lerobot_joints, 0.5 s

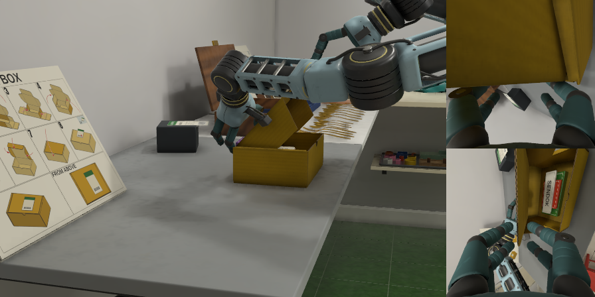R joints 108 8 -93 117 -124 98 107, 445 55 1062, 79 1 -61, -61 -1 -80, 21, tips 19 -19 131, 19 18 131, -19 18 131, -19 -18 131. L joints 67 24 -63 56 -76 64 84, 636 53 906, 16 -73 -67, 45 66 -61, 72, tips 18 44 131, 19 -44 131, -19 -44 131, -19 44 131. Torso joints 659. Base. Camera 238 1390 1139, 30 -93 -19, -95 -31 -1
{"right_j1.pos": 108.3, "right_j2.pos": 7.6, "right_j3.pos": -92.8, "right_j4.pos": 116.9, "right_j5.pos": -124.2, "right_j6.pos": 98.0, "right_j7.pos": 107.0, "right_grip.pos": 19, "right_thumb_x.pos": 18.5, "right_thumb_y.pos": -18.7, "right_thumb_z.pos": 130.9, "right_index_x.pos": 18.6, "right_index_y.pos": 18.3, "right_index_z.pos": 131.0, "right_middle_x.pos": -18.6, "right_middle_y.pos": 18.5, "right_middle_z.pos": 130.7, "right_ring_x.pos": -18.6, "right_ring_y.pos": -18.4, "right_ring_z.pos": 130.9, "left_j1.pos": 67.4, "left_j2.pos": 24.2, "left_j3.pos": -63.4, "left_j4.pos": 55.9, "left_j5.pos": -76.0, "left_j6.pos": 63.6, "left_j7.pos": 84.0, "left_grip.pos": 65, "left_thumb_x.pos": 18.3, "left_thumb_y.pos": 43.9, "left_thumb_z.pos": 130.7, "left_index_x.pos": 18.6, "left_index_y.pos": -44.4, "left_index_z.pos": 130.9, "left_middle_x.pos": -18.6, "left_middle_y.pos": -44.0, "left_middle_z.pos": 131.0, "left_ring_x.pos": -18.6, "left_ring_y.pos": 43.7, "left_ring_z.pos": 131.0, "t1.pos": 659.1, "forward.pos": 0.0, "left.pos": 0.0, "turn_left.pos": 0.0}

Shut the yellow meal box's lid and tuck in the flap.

{"right_j1.pos": 106.0, "right_j2.pos": 8.0, "right_j3.pos": -93.3, "right_j4.pos": 110.3, "right_j5.pos": -123.0, "right_j6.pos": 93.9, "right_j7.pos": 102.2, "right_grip.pos": 6, "right_thumb_x.pos": 18.5, "right_thumb_y.pos": -10.3, "right_thumb_z.pos": 129.2, "right_index_x.pos": 18.6, "right_index_y.pos": 7.7, "right_index_z.pos": 128.6, "right_middle_x.pos": -18.6, "right_middle_y.pos": 8.7, "right_middle_z.pos": 128.7, "right_ring_x.pos": -18.6, "right_ring_y.pos": -7.4, "right_ring_z.pos": 128.8, "left_j1.pos": 67.2, "left_j2.pos": 23.6, "left_j3.pos": -62.8, "left_j4.pos": 54.3, "left_j5.pos": -74.8, "left_j6.pos": 64.7, "left_j7.pos": 82.0, "left_grip.pos": 62, "left_thumb_x.pos": 18.2, "left_thumb_y.pos": 43.9, "left_thumb_z.pos": 130.6, "left_index_x.pos": 18.6, "left_index_y.pos": -41.5, "left_index_z.pos": 130.9, "left_middle_x.pos": -18.6, "left_middle_y.pos": -44.3, "left_middle_z.pos": 131.4, "left_ring_x.pos": -18.6, "left_ring_y.pos": 43.6, "left_ring_z.pos": 131.5, "t1.pos": 659.0, "forward.pos": 0.1, "left.pos": 0.1, "turn_left.pos": 0.0}
